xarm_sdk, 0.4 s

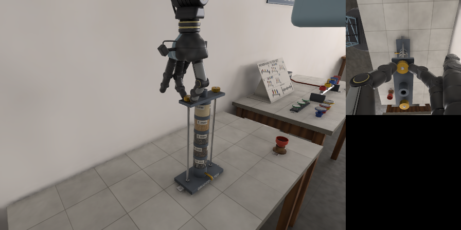R 584 10 374, 0 1 -100, 100 8 0, 23, tips 0 -26 175, 30 101 174, 0 20 178, -30 95 176. Base. Camera 107 344 568, 79 -46 -42, -51 -86 -2
arm.set_servo_cartesian([584.0, 9.5, 373.7, 179.9, -0.3, 94.7])
arm.set_gripper_position(129)
arm.move_thumb(0.0, -26.2, 175.3)
arm.move_index(30.3, 101.2, 174.4)
arm.move_middle(0.0, 20.2, 178.1)
arm.move_ring(-30.3, 95.2, 175.9)
base.move(0.0, 0.0, 0.0)

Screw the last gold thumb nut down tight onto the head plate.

arm.set_servo_cartesian([581.9, 9.6, 374.5, 180.1, -0.1, 57.2])
arm.set_gripper_position(48)
arm.move_thumb(0.0, -13.9, 171.0)
arm.move_index(30.3, 107.6, 169.8)
arm.move_middle(0.0, -1.6, 169.3)
arm.move_ring(-30.3, 95.0, 176.0)
